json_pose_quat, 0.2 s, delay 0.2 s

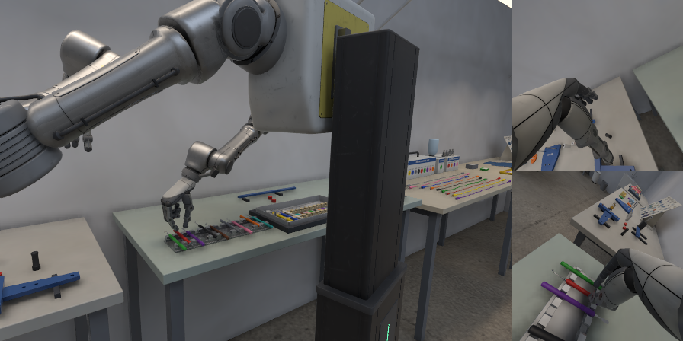R 436 92 907, -3 -11 -99, 24 96 -11, 5, tips 16 36 135, 17 66 135, 7 47 80, -11 44 71. L 501 339 1174, 0 0 -100, -100 0 0, 104, tips 9 10 133, 25 -112 135, 6 -113 135, -11 -113 131. Base. Camera -341 658 1261, 63 -75 -18, -77 -64 2
{"right": {"position": [0.436, 0.092, 0.907], "rotation": [0.008, -0.124, -0.991, 0.057], "gripper": 0.005, "thumb": [0.016, 0.036, 0.135], "index": [0.017, 0.066, 0.135], "middle": [0.007, 0.047, 0.080], "ring": [-0.011, 0.044, 0.071]}, "left": {"position": [0.501, 0.339, 1.174], "rotation": [0.002, 0.707, -0.707, 0.000], "gripper": 0.104, "thumb": [0.009, 0.010, 0.133], "index": [0.025, -0.112, 0.135], "middle": [0.006, -0.113, 0.135], "ring": [-0.011, -0.113, 0.131]}, "base": [0.000, 0.000, 0.000]}

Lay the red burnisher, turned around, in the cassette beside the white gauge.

{"right": {"position": [0.437, 0.091, 0.901], "rotation": [0.006, -0.124, -0.991, 0.054], "index": [0.016, 0.066, 0.135], "middle": [0.007, 0.047, 0.079]}, "left": {"position": [0.501, 0.337, 1.174], "rotation": [0.001, 0.707, -0.707, 0.000]}}
